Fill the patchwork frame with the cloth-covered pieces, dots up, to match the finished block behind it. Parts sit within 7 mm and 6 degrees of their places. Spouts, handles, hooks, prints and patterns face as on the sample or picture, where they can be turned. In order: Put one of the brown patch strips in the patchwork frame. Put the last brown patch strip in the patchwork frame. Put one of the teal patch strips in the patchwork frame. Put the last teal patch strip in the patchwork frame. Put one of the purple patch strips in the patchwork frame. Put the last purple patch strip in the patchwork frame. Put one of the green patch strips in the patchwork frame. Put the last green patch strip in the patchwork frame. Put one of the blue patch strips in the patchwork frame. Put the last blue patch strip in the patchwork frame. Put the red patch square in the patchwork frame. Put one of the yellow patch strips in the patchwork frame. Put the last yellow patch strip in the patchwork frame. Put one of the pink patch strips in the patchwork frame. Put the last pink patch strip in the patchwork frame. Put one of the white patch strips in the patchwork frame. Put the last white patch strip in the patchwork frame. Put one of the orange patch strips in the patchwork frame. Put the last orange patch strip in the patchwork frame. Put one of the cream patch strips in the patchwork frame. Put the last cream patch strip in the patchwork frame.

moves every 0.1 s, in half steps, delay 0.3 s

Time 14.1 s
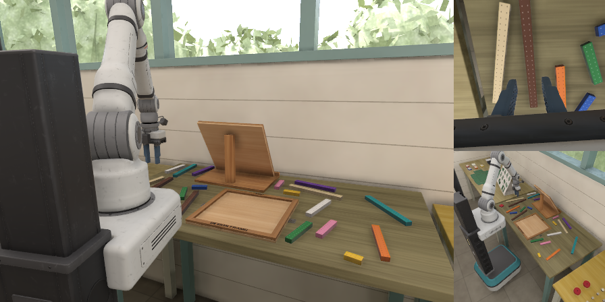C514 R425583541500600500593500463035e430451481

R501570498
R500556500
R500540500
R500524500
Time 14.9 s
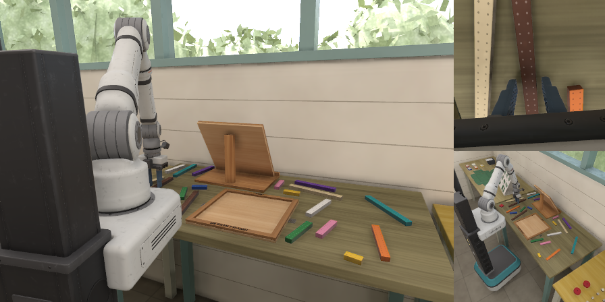C514 R426607541500600500593500463035e429466497

hold
hold
hold
hold
hold
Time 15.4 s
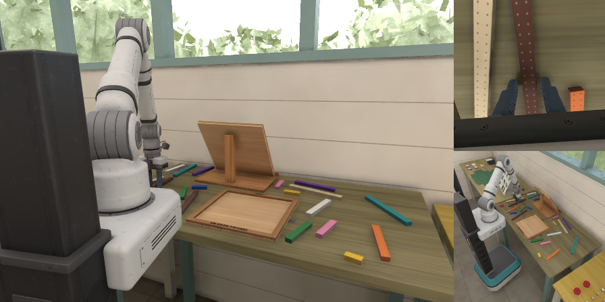C514 R426607541500600500593500463033e429466497

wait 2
R500488500
R501476498
R509464494
R518462486
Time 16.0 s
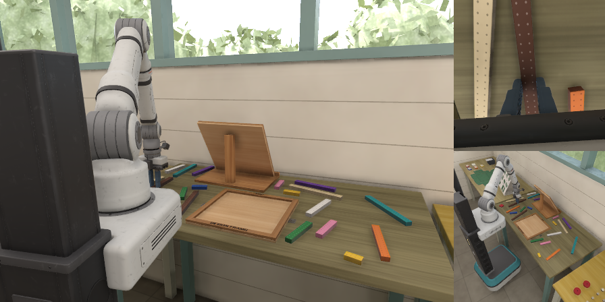C514 R426607541500600500593500463019e429466497

R534462476498502499500
R548466464
R565474453500502500500
R575482445500502500500
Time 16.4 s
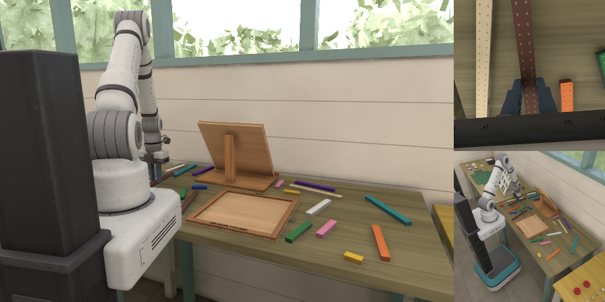C514 R428600539500600500593500463019e430462493

R580490444500502500500
R580494444
R578484443498502499500
R578470443
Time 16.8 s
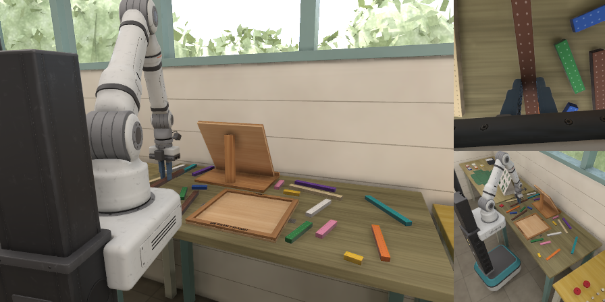C514 R442595529500600500592500461019e438455486

R578462443501502498500
R578460443501502498500
R579460446498504499500
R579460446
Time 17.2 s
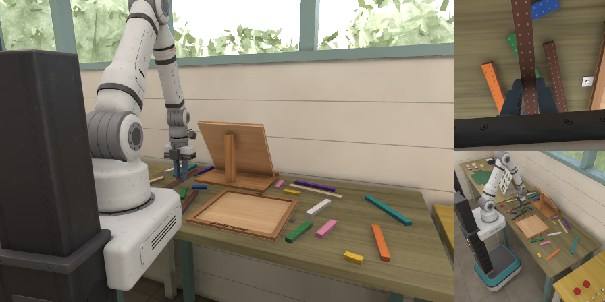C514 R458591517499600500592500460019e447450479

R580460444
R577462442500502500500
R570464449
R559470459498502499500
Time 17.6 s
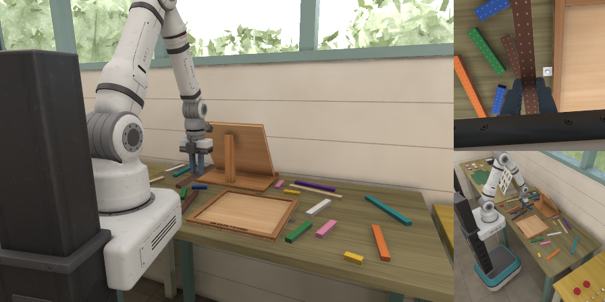C514 R475583506499600500591500459019e455444466

R541478472
R525488483
R511494493
R504498498500502500500
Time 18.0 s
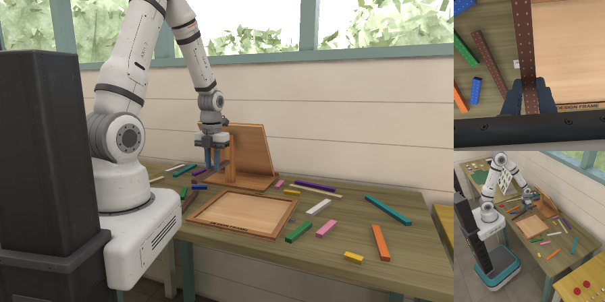C514 R487577497499600500591501457019e459440455

hold
hold
R500514500
R500532500501500498500
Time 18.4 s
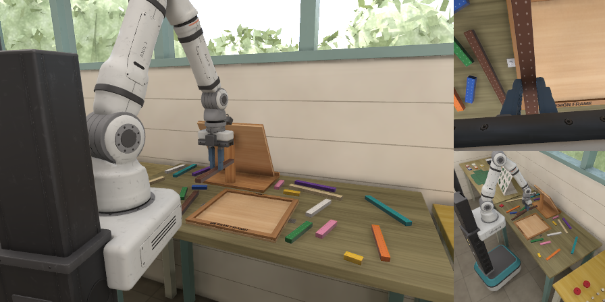C514 R490575494500600499590500457019e459439453

R497556501503500499500
R496572500503500499500
R497582498504500498500
R498580499
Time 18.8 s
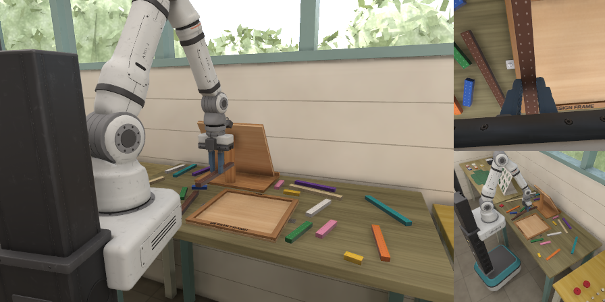C514 R490579494500600500590500457019e461440455

R498564499
R498544499
R499530497503500499500
R500522500
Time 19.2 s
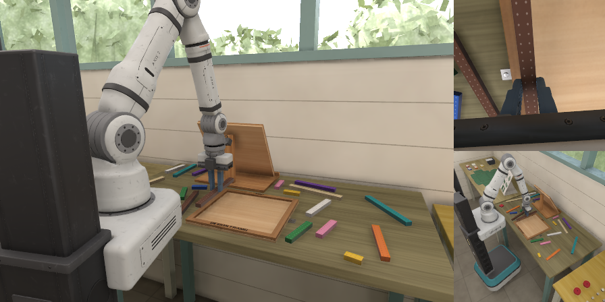C514 R490596494501600502590500457019e469448466

R500516500
R496512500
R493506496
R492500497
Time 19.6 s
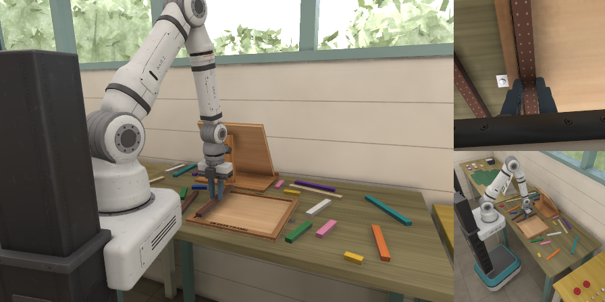C514 R490602494501600503590500457019e473454472

R490498496
R490500496
R495500497497500501500
R497502498
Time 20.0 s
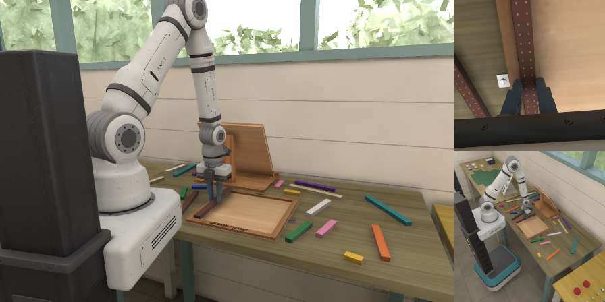C514 R488603494501600503590500457019e474455473

R497504498496500502500
R498506499496500502500
R498508499496500502500
R498508499
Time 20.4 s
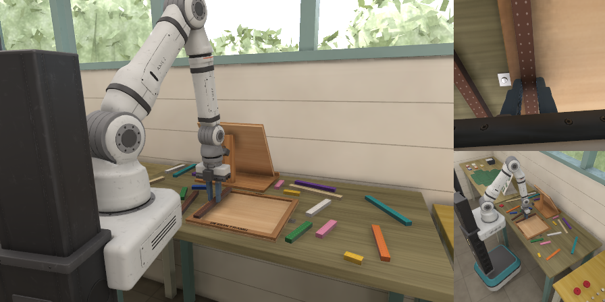C514 R488603493501600502590500457019e473455473

R500504500499500502500
hold
hold
R501500498500500500510
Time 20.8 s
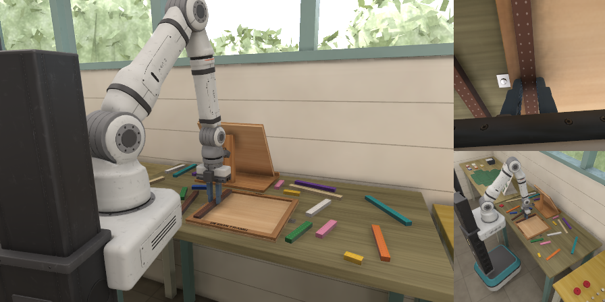C514 R488605494500600500590500457019e474456475

R501500498500500500508
R500500500
hold
hold
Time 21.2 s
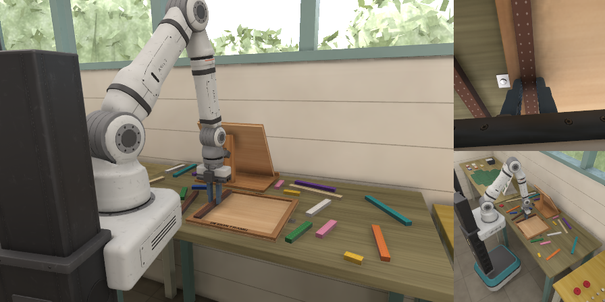C514 R488605493500600500590500457019e474456475

hold
R500488500
R498476499500500500507
R493470500500496500500
R483470504500492500500
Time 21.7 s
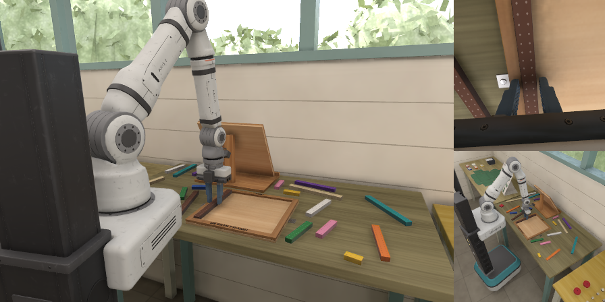C514 R488605493500600500590500457027e474456475

R465472506500488500500
R447470509500486500500
R431454511500484500500
R424438511500484500500
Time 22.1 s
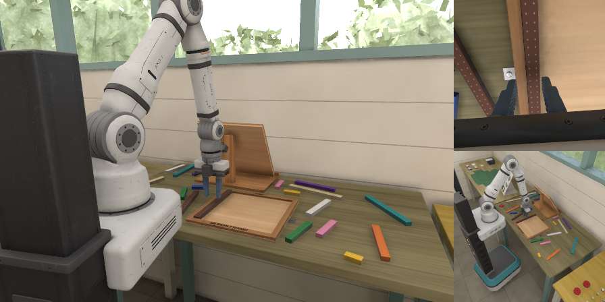C514 R486600494500600500591500459034e471452471

R427432511500484500500
R438440508500484500500
R457458508499486502500
R473474505499490502500
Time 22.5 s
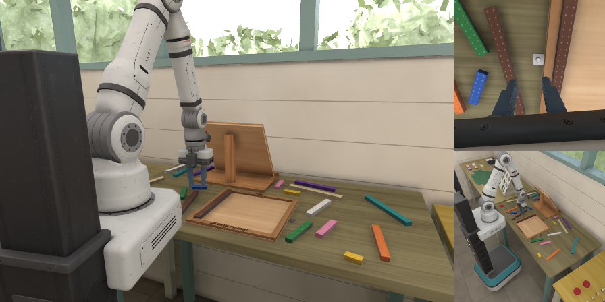C514 R471589496500600500596500471034e458445467

R489488503
hold
R500500500
hold
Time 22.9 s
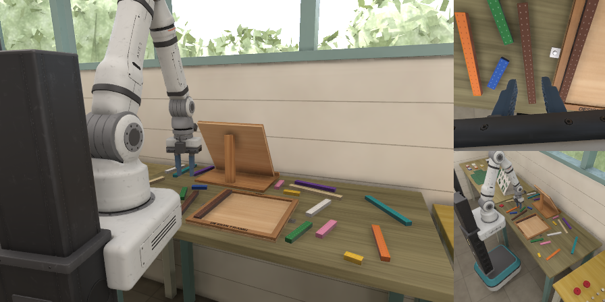C514 R463581497500600499598500479034e449439459

R500504500
R500518500
R500538500
R502560501
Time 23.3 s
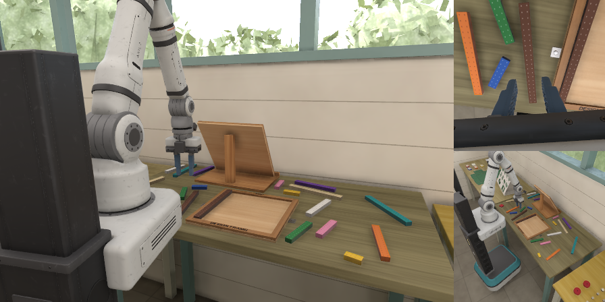C514 R463581497500600499598500479034e449439458

R500576500
R500582500
R499580502
R501562503
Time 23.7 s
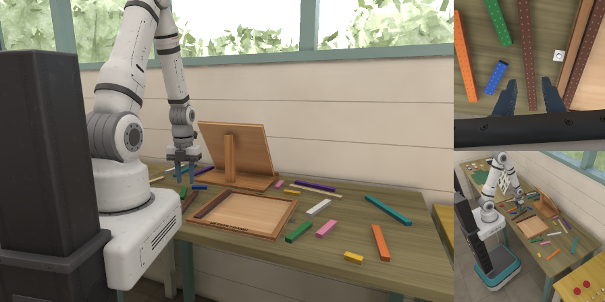C514 R463590497500600499598500479034e451443466

R500542500
R501522498
R499512497
R500504500
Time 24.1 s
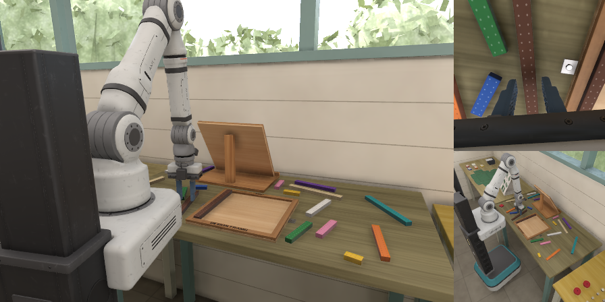C514 R463605498500600499598500479034e457454481

hold
hold
R500500500500500500466
hold
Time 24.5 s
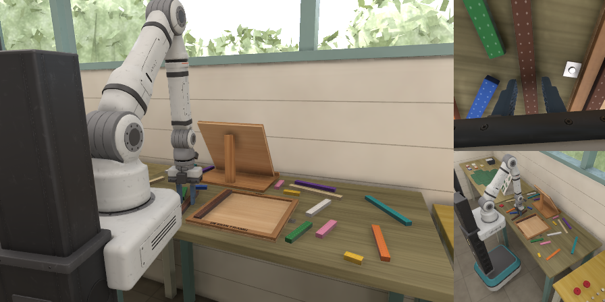C514 R463607498500600499598500479034e458457484

hold
hold
hold
hold
hold
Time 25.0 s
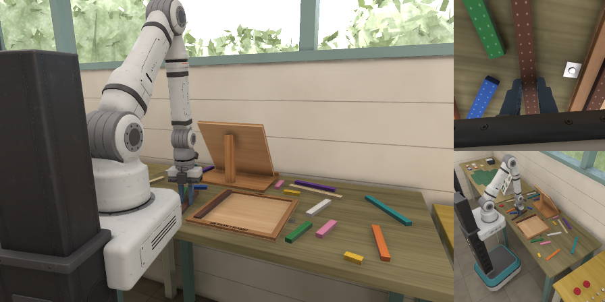C514 R463607498500600499598500479020e458457484

hold
R500488500
R501476498502498501500
R506466494502490501500
R515462491500482500500
R528462485498472499500
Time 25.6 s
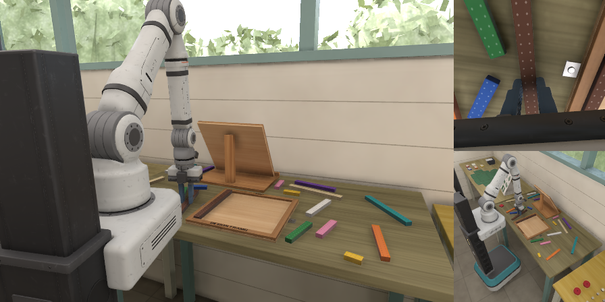C514 R463606498500600499598500479019e458456483

R541466476500464500500
R554474467500460500500
R561482460500460500500
R561490456500460500500
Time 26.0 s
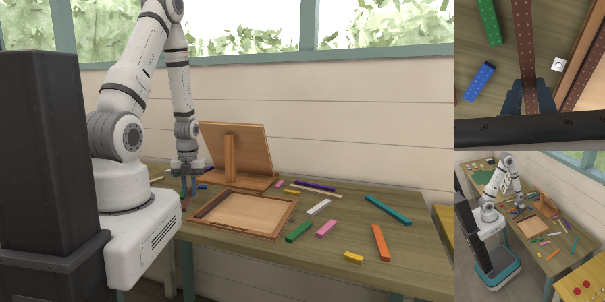C514 R467598495500600500600500495019e458450476

R559494455500460500500
R556484452498458499500
R555472450498458499500
R552462448501460498500
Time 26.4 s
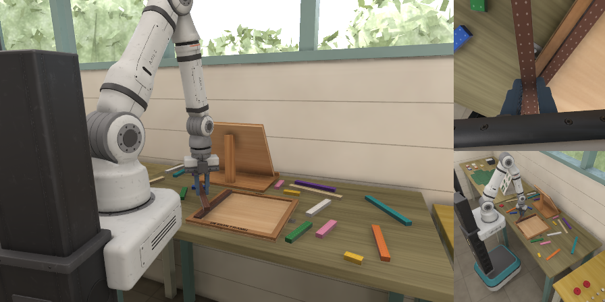C514 R478595488499600500598501520019e465447467

R551460445501460498500
R548460445498460499500
R546462442498460499500
R543460439498460499500
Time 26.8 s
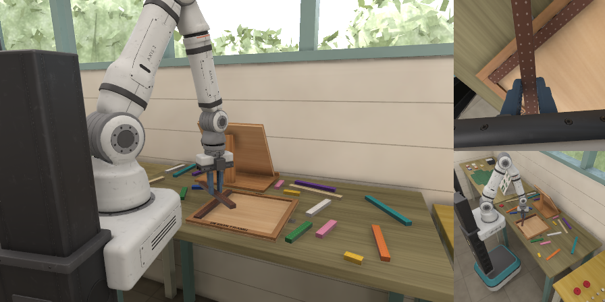C514 R491589477499600500586500550019e469443456

R539462437500460500500
R533466443500458500500
R528470452498460499500
R520478465498466499500
